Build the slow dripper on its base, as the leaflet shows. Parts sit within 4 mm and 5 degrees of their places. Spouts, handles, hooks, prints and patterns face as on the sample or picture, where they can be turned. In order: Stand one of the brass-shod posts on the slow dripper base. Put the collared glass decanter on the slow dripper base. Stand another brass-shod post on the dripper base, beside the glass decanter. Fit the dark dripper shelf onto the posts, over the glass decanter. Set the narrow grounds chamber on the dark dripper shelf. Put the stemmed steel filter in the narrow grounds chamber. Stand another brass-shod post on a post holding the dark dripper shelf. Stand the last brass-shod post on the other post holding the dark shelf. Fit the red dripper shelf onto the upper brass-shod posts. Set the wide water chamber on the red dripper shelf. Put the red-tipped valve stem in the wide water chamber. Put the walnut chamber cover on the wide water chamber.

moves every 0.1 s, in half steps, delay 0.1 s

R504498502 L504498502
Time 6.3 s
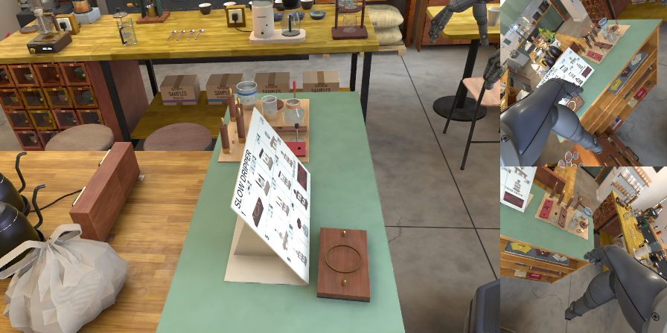C537 R620603502500600500411500545096t515488623i521606624m504606625r487607622l472604602e683602451 L613589415500600500590500456096t515512623i521394624m504394625r487393622l472396602e657580340

R503494500 L504494502
R503482500e500484500 L504482502e500484500
R504466502e500468500 L503466500e500468500
R504454502e499456501 L503452500e499458501
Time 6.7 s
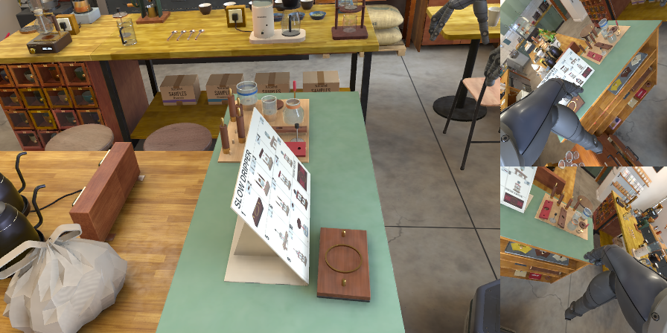C537 R620599502500600500411500545096t515488623i521606624m504606625r487607622l472604602e682599451 L613585415500600500590500456096t515512623i521394624m504394625r487393622l472396602e657576340

R504448502e496452501 L504448502e497454503
R504456502e499460501 L504456502e499460501
R503458503e499460501 L503458503e499462501
R501464501e500464500 L503462503e500466500
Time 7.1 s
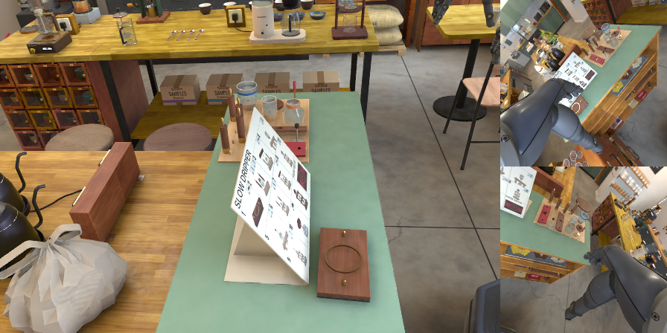C537 R620589502500600500410500545096t515488623i521606624m504606625r487607622l472604602e682589451 L613575415500600500590500456096t515512623i521394624m504394625r487393622l472396602e656566341

R503468500e500468500 L504466502e500470500
R503470500e503470500 L503470500e501472499
R504466502e503466500 L504468502e501468499
R504470502e504468499 L504470502e503470497
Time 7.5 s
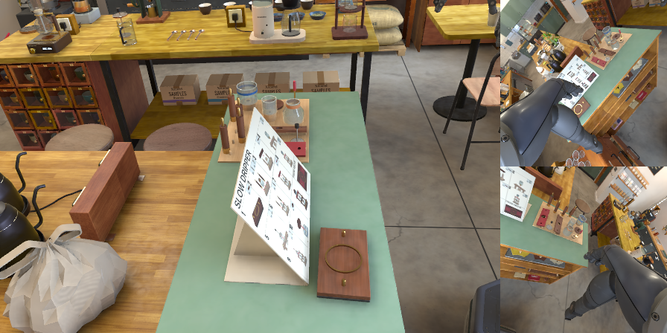C537 R620582502500600500411500545096t515488623i521606624m504606625r487607622l472604602e682582451 L613568415500600500590500456096t515512623i521394624m504394625r487393622l472396602e657559340

R504484502
hold
L503498500
hold
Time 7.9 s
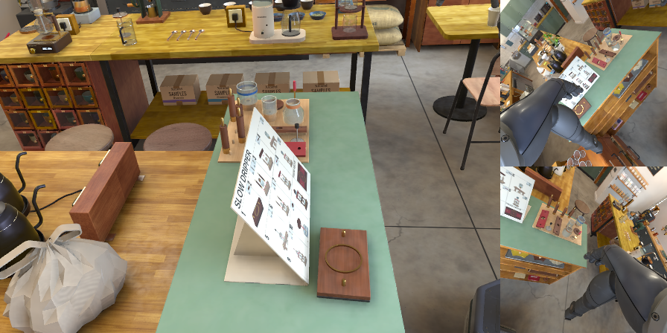C537 R620580502500600500410500545096t515488623i521606624m504606625r487607622l472604602e683580451 L613566415500600500590500456096t515512623i521394624m504394625r487393622l472396602e657557340

hold
hold
B503500505
B511500515
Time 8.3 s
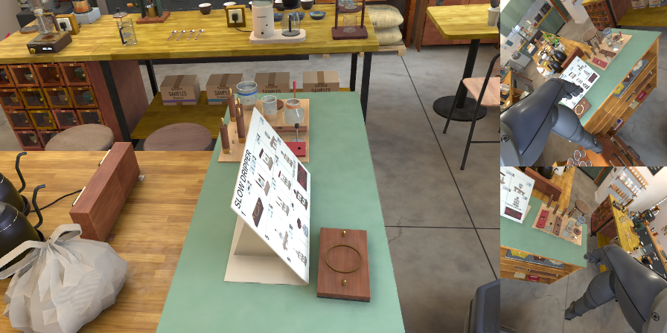C537 R620580502500600500410500545096t515488623i521606624m504606625r487607622l472604602e683579451 L613566415500600500590500456096t515512623i521394624m504394625r487393622l472396602e657557340

B520500528
B528500540
B536501550
B542502559
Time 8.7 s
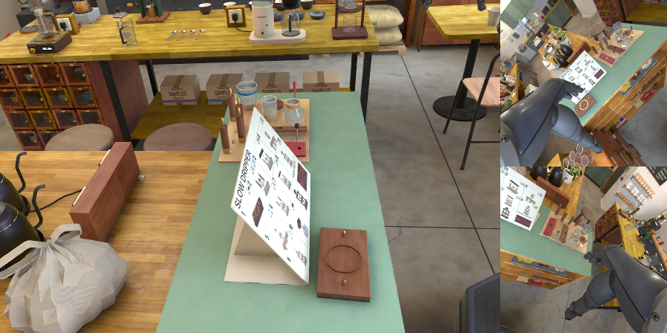C537 R604580494500600500406500534096t515488623i521606624m504606625r487607622l472604602e671579450 L607566406500600500594500466096t515512623i521394624m504394625r487393622l472396602e659557337

B547502566
B551502572
B553503575
B554503576
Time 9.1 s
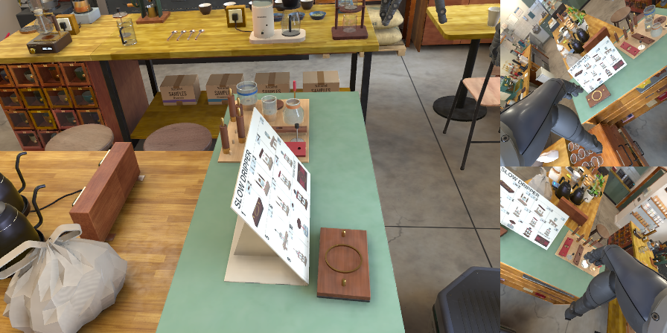C537 R576580474500600500401500513096t515488623i521606624m504606625r487607622l472604602e652579445 L597566389500600500599500487096t515512623i521394624m504394625r487393622l472396602e663557333

B553503575
B551502572
B547502567
B542502560
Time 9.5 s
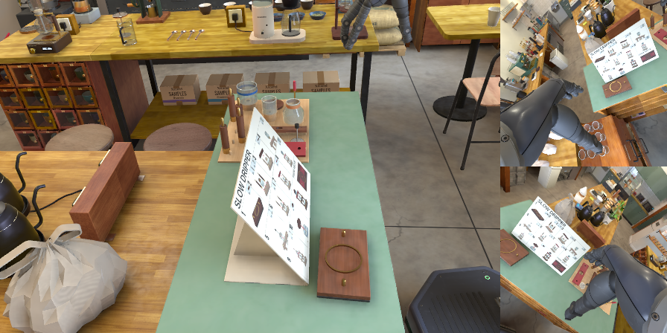C537 R554580450500600500400500493096t515488623i521606624m504606625r487607622l472604602e637579439 L592566371500600500600500507096t515512623i521394624m504394625r487393622l472396602e668557330

B535501551
B528500540
B520500529
B512500517
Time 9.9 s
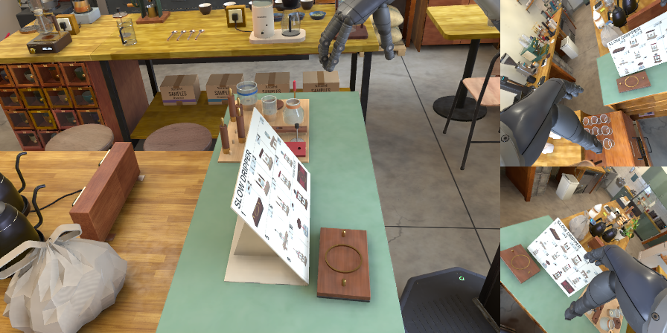C537 R542580429500600500402500478096t515488623i521606624m504606625r487607622l472604602e623579429 L591566357500600500597500522096t515512623i521394624m504394625r487393622l472396602e673557328

hold
hold
hold
hold
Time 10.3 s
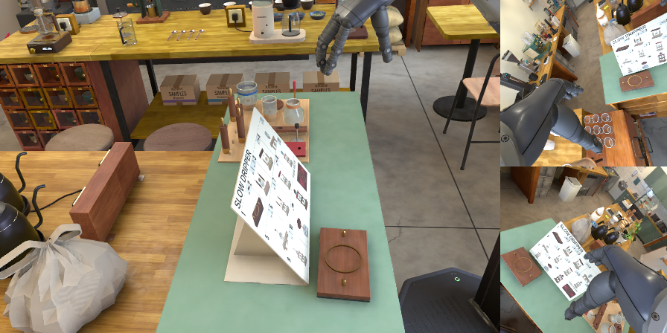C537 R542580429500600500403500477096t515488623i521606624m504606625r487607622l472604602e623579429 L592566357500600500597500523096t515512623i521394624m504394625r487393622l472396602e673557328

hold
hold
hold
hold
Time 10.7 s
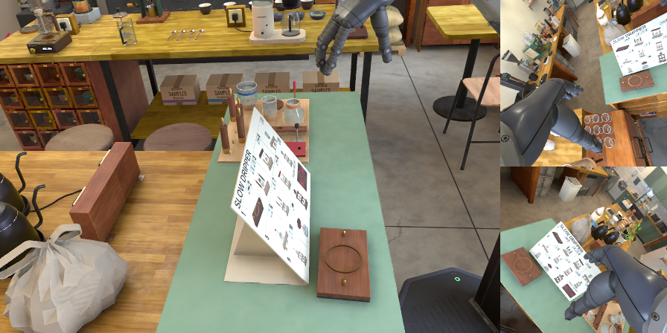C537 R541580428500600500403500477096t515488623i521606624m504606625r487607622l472604602e622579429 L591566356500600500597500523096t515512623i521394624m504394625r487393622l472396602e673557327

hold
hold
hold
Ri501500500r500495501
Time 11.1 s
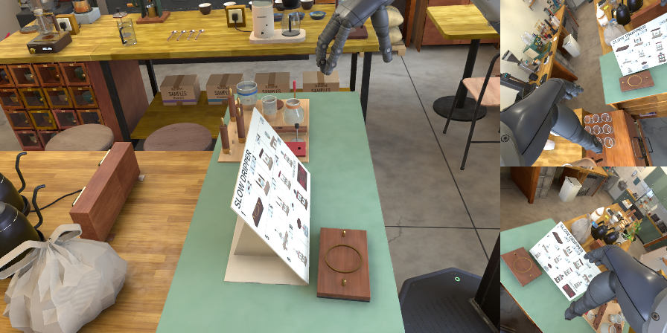C537 R542580428500600500403500477096t515488623i521606624m504606625r487607622l472604602e622579429 L592566357500600500597500523096t515512623i521394624m504394625r487393622l472396602e673557327

R500500503m501500500r500472499l501485506
Ri502500500m502500500r501441477l505454502
Rr502443452l507438477
Rr504470449l505456453
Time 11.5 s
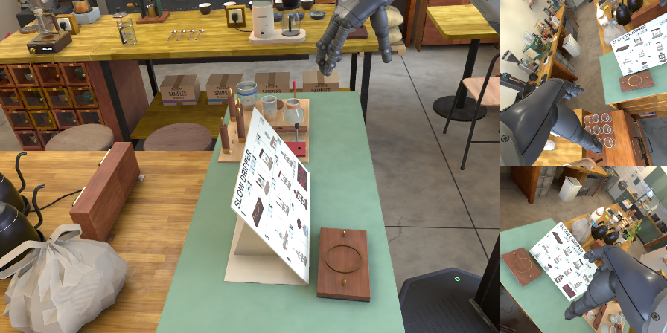C537 R541580428500600500403500477096t515488623i523605624m506606625r489546597l476555602e622579429 L592566356500600500597500523096t515512623i521394624m504394625r487393622l472396602e673557327

Rl502485461
Rl501500480
hold
R497500506t500506501i500490501m500493500r500500499l501500497 L501498499
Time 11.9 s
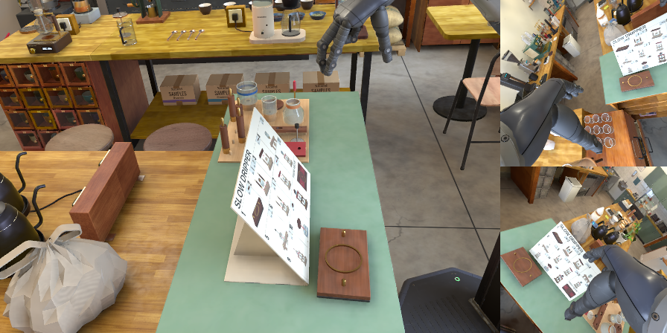C537 R541580428500600500403500477096t515488623i523606624m506606625r490540567l479539561e622579429 L592566357500600500597500523096t515512623i521394624m504394625r487393622l472396602e673557327

R490506515t500512501i500485501m500488500 L506498489
R478512526t500512501i500487500m500488500 L509500475
R463522540500502500500t500513500i501489500m500488500 L512498461
R449528551500504500500t500512500i501488500m500488500 L513498455
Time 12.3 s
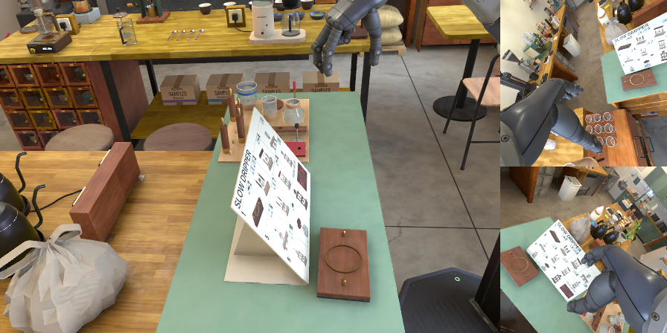C537 R536583433500600500403500477073t515502624i523588625m506592625r490540566l479539560e618580429 L593566351500600500597500523096t515512623i521394624m504394625r487393622l472396602e675560328

R437534562t500512500i500488500m500488500 L511498462
R432538567499502501500t500512500i500488500m501488500e443502515 L508500476
R431538570499502501500t500511500i500493500m501488500 L506500492
R431536570500504500500t500510500i500495500m500493500 L504498502
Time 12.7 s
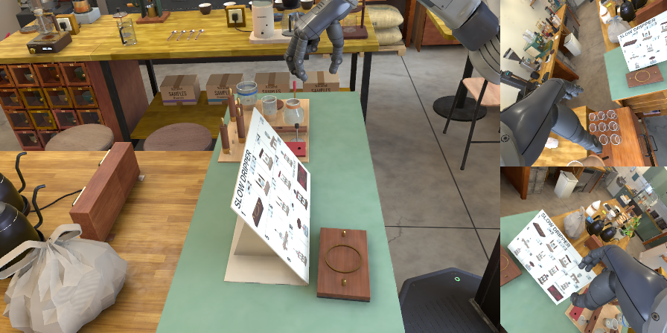C537 R521591447500600500402500479042t515517624i524573625m507576625r490540566l479539560e606582433 L595566344500600500597500523096t515512623i521394624m504394625r487393622l472396602e677563328

R433538569t500502500i500496500m500495500
R433538569500504503500t500503500m500497500
R433538569t500504499i500497499m500497499e442504532
R432538567499502501500t500501500i500499500m500499500e442500535
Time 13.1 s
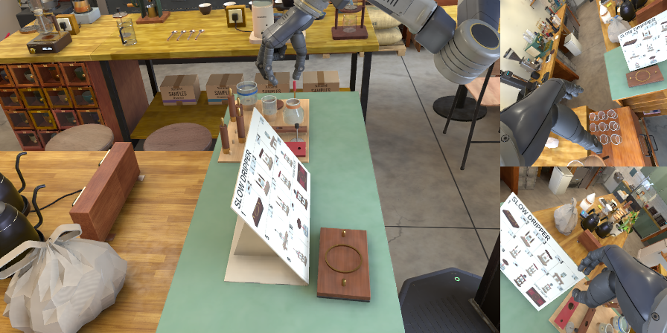C537 R506600461500600500402500482031t515523624i524569625m507570625r490540566l479539560e592583439 L595566344500600500597500523096t515512623i521394624m504394625r487393622l472396602e678563328

R433538566499504501500t500504499i500498499m500497499e442502541
R434542567t500500501i500501500m500500501e445504544
R434544567501502501500
R434544565501504501500
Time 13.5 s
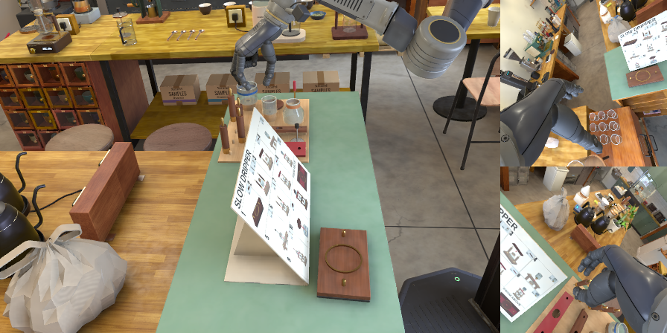C537 R491609475500600500401500484030t515524625i524569625m507570626r490540566l479539560e580583449 L595566344500600500597500523096t515512623i521394624m504394625r487393622l472396602e678563328

R436548563
R437552562499502501500t500500499m500500499
R440558562499504501500
R447562555
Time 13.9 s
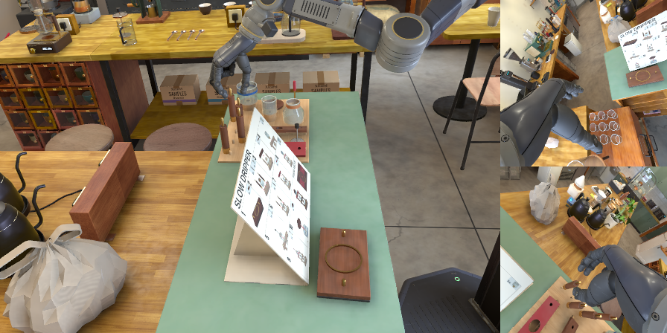C537 R476620489501600500401501486030t515524624i524569625m506570625r490540566l479539560e569585463 L595566344500600500597500523096t515512623i521394624m504394625r487393622l472396602e678563328

R459566541e476510547
R474558528
R488542514
R498526504
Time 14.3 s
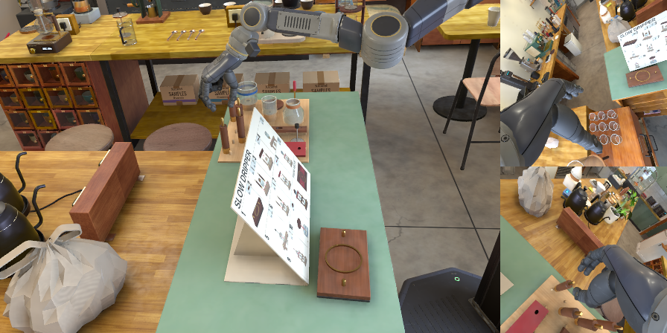C537 R470633495500600500401500487030t515524624i524569625m506570625r490540566l479539560e565588471 L595566345500600500597500523096t515512623i521394624m504394625r487393622l472396602e678563328

R503514500
R503506500
hold
hold
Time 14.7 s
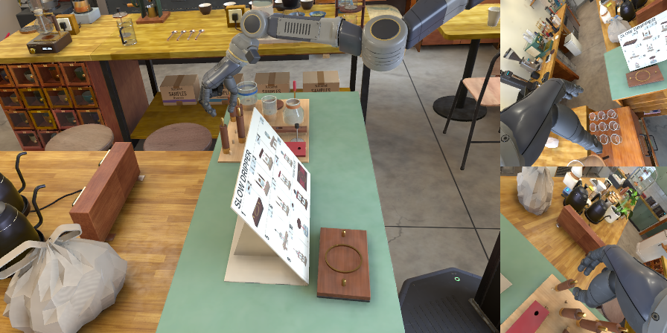C537 R470635495500600500401500487030t515524624i524569625m506570625r490540566l479539560e566589471 L595566344500600500597500523096t515512623i521394624m504394625r487393622l472396602e678563328

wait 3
R504498504 L503498506
L503496506
R503498503
R503498503
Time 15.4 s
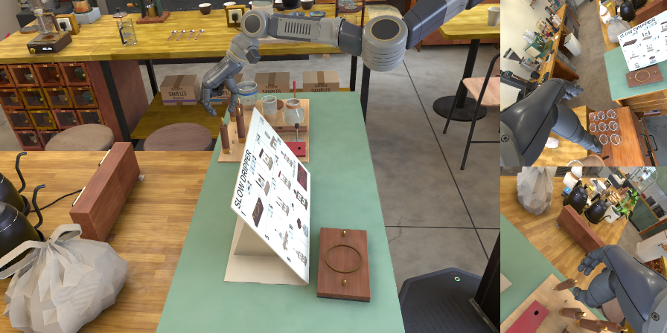C537 R470635495500600500401500487030t515524624i524569625m506570625r490540566l479539560e566589471 L595566345500600500597500523096t515512623i521394624m504394625r487393622l472396602e678563328

hold
hold
R500510503500502500500
R498526504501502501500
R500542503
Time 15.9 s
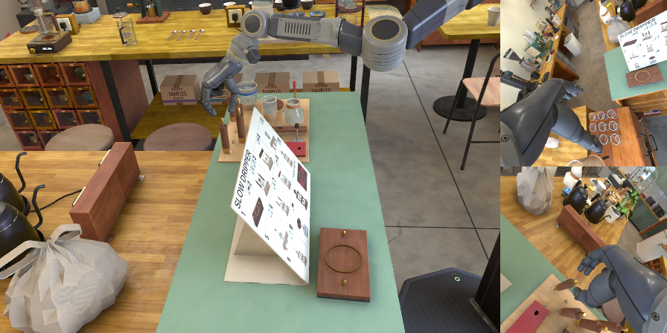C537 R470636495500600500401500488030t515524624i524569625m506570625r490540566l479539560e566590471 L595566345500600500597500523096t515512623i521394624m504394625r487393622l472396602e678563328

R500552503t500501500i500499500m500498500
R501550504t500504500i500497500m500496500
R503540503i500497500m500496500
R503522503t500503500i500497500m500496500
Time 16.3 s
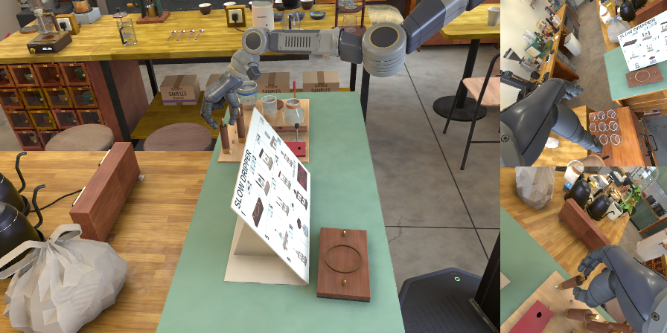C537 R469646495500600500401500488027t515525624i524568625m506568625r490540566l479539560e567594473 L595566345500600500597500523096t515512623i521394624m504394625r487393622l472396602e678563328

R501506501t500503500i500496500m500496500
Rt500503500m500496500
Rt500503500i500496500m500496500
Rt500503500i500496500m500496500
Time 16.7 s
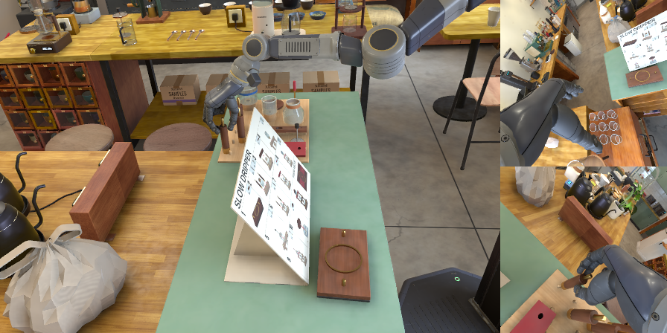C537 R469649495499600500401499488018t515530624i524563625m506562625r490540566l479539560e567595474 L595566345500600500597500523096t515512623i521394624m504394625r487393622l472396602e678563328

Rt500499500m500501500
R503500503i500496500m500501500
Rt500506499i499499500m500497499
Rt501512497i499497499m499494498r500500497l500500498
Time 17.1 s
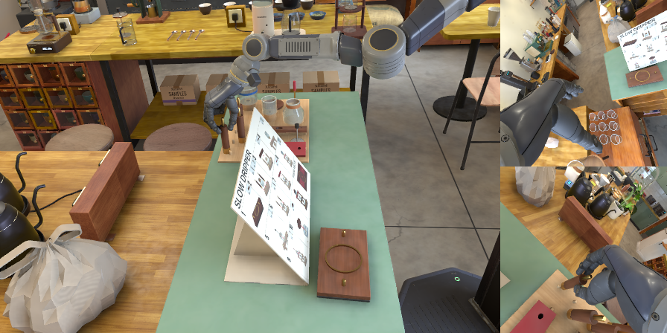C537 R469649495499600500401499488017t515529624i524560625m507562625r490540566l479539560e567595474 L595566345500600500597500523096t515512623i521394624m504394625r487393622l472396602e678563328

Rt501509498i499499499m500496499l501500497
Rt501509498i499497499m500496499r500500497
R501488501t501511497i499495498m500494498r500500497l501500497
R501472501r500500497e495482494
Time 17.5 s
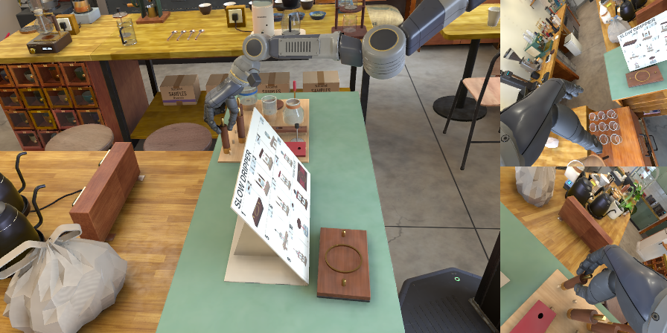C537 R469649495500600500401500488014t515531624i523561625m506561625r490540563l479539557e567595474 L595566345500600500597500523096t515512623i521394624m504394625r487393622l472396602e678563328

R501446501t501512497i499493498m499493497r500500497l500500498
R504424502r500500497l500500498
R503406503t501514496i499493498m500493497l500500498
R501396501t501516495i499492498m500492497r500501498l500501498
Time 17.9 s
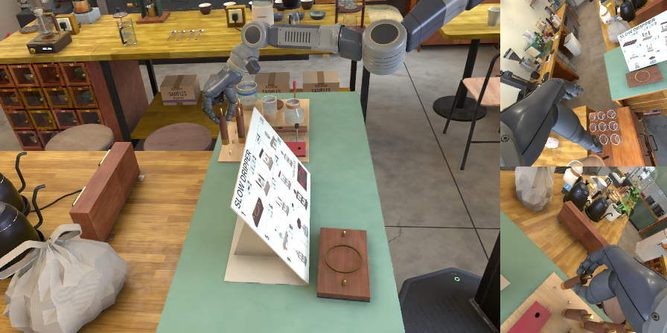C537 R469636495499600500401499488013t515532624i523561625m506560625r490540559l479539554e566589471 L595566345500600500597500523096t515512623i521394624m504394625r487393622l472396602e678563328

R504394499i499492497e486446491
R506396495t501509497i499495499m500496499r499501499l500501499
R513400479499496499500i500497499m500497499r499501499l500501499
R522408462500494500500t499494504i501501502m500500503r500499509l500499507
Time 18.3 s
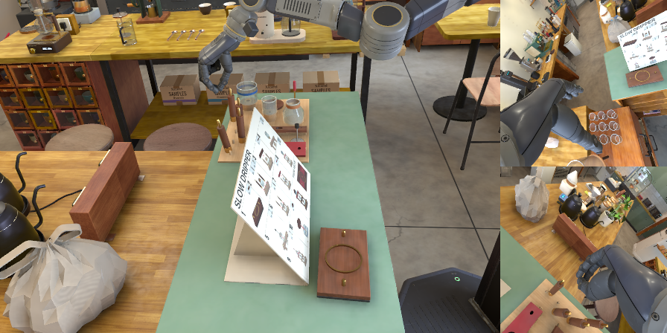C537 R470616494499600500401499488000t516544621i523554623m506553623r490541557l479540552e564580469 L595566345500600500597500523096t515512623i521394624m504394625r487393622l472396602e678563328

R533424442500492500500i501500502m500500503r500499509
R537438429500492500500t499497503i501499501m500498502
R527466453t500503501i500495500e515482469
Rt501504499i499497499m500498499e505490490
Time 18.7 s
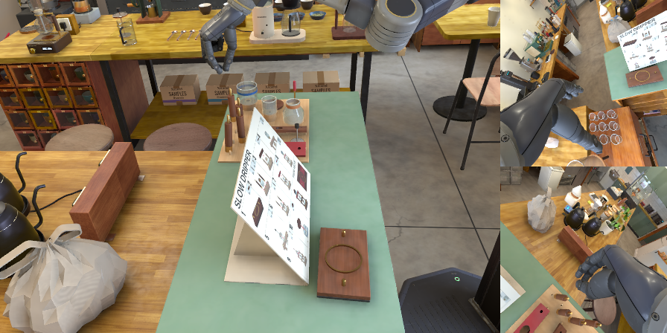C537 R476598481499600500402499482000t515539625i524554625m506551626r490540566l478539559e568573459 L595566345500600500597500523096t515512623i521394624m504394625r487393622l472396602e678563328

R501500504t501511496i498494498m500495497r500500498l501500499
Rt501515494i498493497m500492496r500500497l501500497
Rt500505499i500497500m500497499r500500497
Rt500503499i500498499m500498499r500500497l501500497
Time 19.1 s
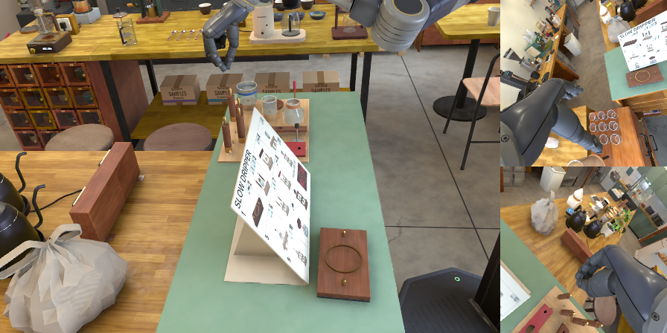C537 R477598481499600500402499482000t515543624i523551625m507550625r490540564l479539557e568573459 L594566345500600500597500523096t515512623i521394624m504394625r487393622l472396602e677563328

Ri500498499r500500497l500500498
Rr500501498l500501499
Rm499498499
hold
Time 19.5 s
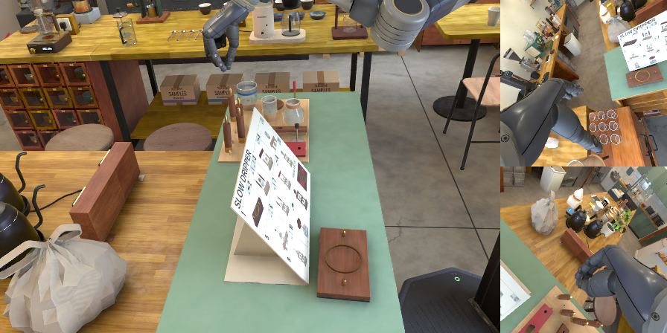C537 R477598480499600500402499482000t515542624i524551625m507550625r490540561l479540555e568573459 L595566345500600500597500523096t515512623i521394624m504394625r487393622l472396602e678563328

Rm499499500
R500502508t500503499i500499500m500500499
R497510517t500495500i501506501m501507500r500500502l500500502
R493520531500498500500t500486501i501514501m501515501l501498503
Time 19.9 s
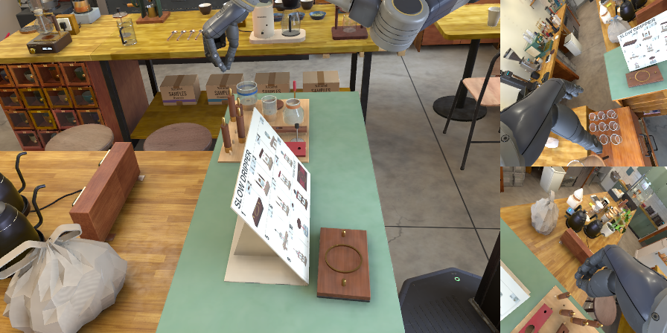C537 R476598481499600500402499482000t515542624i524551625m506550625r490541561l479540555e568573460 L595566345500600500597500523096t515512623i521394624m504394625r487393622l472396602e678563328

R486532546t500482500i500516500m500517500r500500502l500498503
R483544555499498499500t500487500i499513499m500512500r500500502l500499502
R483560552r500500502
R486574543499498501500m500502500r500500502l500501501 L501498504
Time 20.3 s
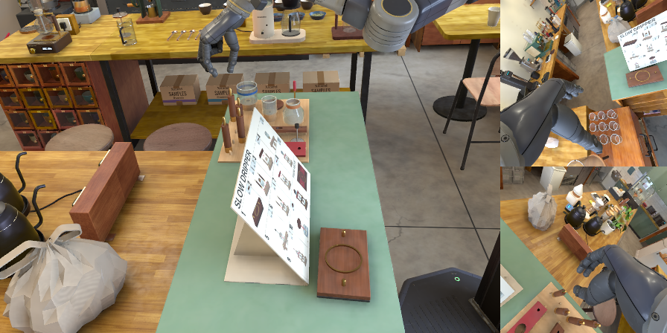C537 R473606490500600500402500481028t515525624i524568625m507569625r490541564l478538558e564577467 L595566345500600500597500523096t515512623i521394624m504394625r487393622l472396602e678563328

R492588532r500500502e498536521
R497592520e502536514
R501584510
R503566506
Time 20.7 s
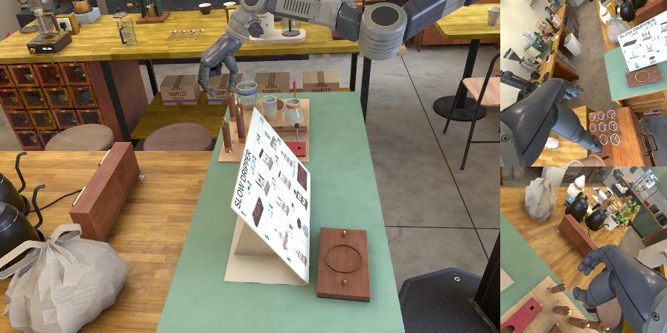C537 R471626496500600500402500480031t515524624i524570625m507570625r490541566l478539559e564585471 L595566345500600500597500523096t515512623i521394624m504394625r487393622l472396602e678563328

R501544504
R501524501500498500500
R503512503
R503504503
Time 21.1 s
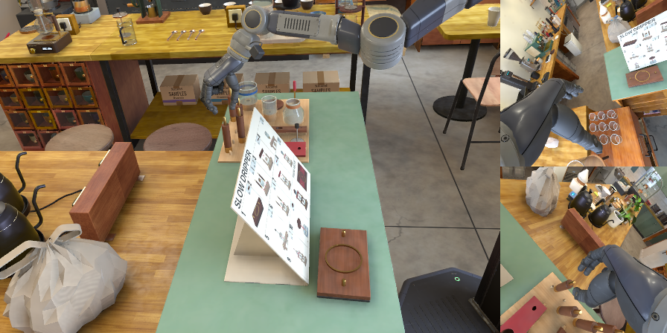C537 R471634496500600500402500479031t515524624i524570625m507570625r490541566l478539559e565588472 L595566345500600500597500523096t515512623i521394624m504394625r487393622l472396602e678563328

hold
hold
hold
R501514501
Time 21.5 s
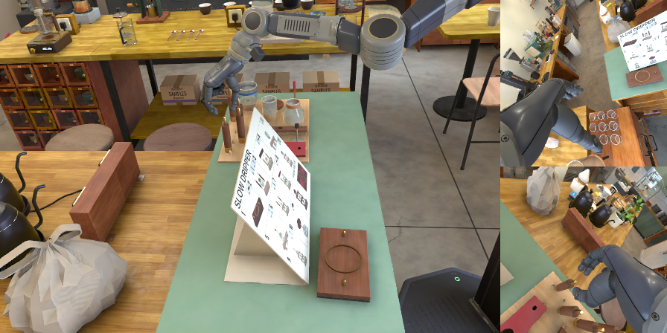C537 R471635496500600500402500479031t515524624i524570625m507570625r490541566l478539559e565589472 L595566345500600500597500523096t515512623i521394624m504394625r487393622l472396602e678563328

R501530501500502500500
R503546503
R500554503t500504500i500497500m500496500
R503550503t500505500m500495500
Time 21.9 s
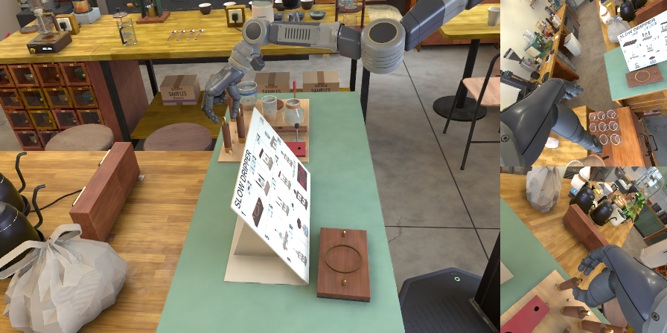C537 R471644496500600500402500480029t515525624i524569625m507569625r490541566l478539559e566593474 L595566345500600500597500523096t515512623i521394624m504394625r487393622l472396602e678563328

R501536501i500497500m500495500e503508506
R503520503t500504500i500497500m500495500
Rt500504500i500497500m500495500
Ri500497500m500495500
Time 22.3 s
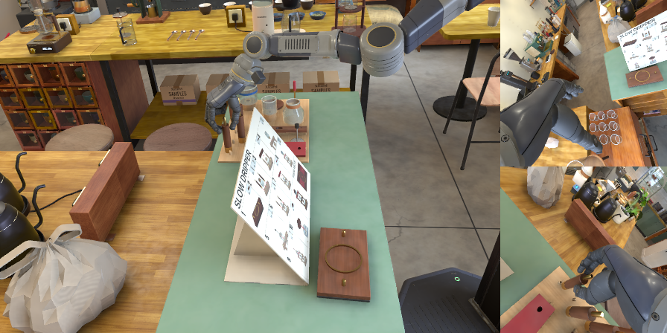C537 R471649496500600500402500480018t516530624i524565625m507562625r490541566l478539559e566594474 L595566345500600500597500523096t515512623i521394624m504394625r487393622l472396602e678563328

Rt499499500i500496500m499500500
Rm500501500
R501498501i500496501
Ri500496501
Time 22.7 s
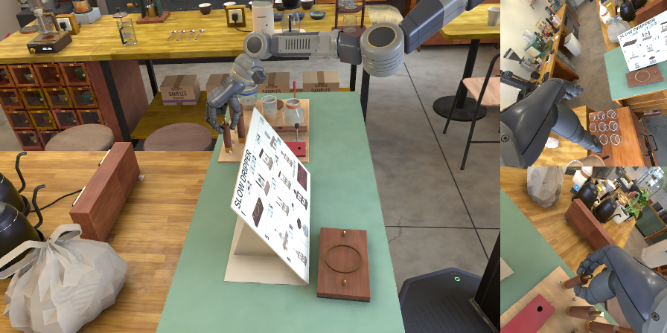C537 R471649496500600500402500480018t515529624i524562625m506562626r490541566l478539559e566594474 L595566345500600500597500523096t515512623i521394624m504394625r487393622l472396602e678563328

Ri500495500
Rt501502499i500498499m500499499
Rt501509498i499496498m500496498r500500499l501500499
Rt502514497i499495498m499494498r500500497l501500497
